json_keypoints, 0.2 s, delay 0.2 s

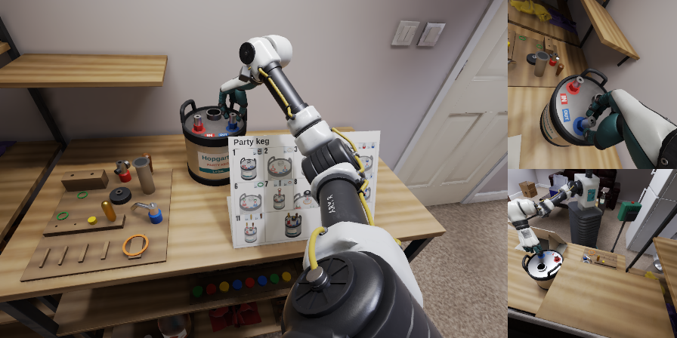R 487 -613 237, -1 0 -100, 100 7 -1, 22, tips 15 28 124, 24 65 125, 7 65 125, -10 40 63, -21 39 58. Base. Head -56 38. Camera 81 -78 609, 38 -65 -65, -83 -56 7
{"arm": {"points": [487.9, -613.2, 356.6, 466.1, -614.9, 236.8, 507.6, -611.8, 236.5], "thumb": [14.7, 28.5, 124.0], "index": [23.9, 65.2, 125.4], "middle": [6.6, 65.1, 125.4], "ring": [-9.9, 40.1, 63.3], "little": [-21.1, 39.0, 57.8]}, "base": [0.0, 0.0, 0.000], "head": [-0.979, 0.663]}

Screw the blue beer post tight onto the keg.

{"arm": {"points": [489.9, -614.0, 355.9, 480.4, -619.0, 236.0, 497.8, -608.0, 235.9], "thumb": [15.3, 32.4, 123.2], "index": [23.0, 60.0, 124.6], "middle": [6.6, 60.4, 124.5], "ring": [-9.7, 40.6, 66.2], "little": [-21.1, 38.8, 60.1]}, "base": [-0.1, -0.1, 0.000]}
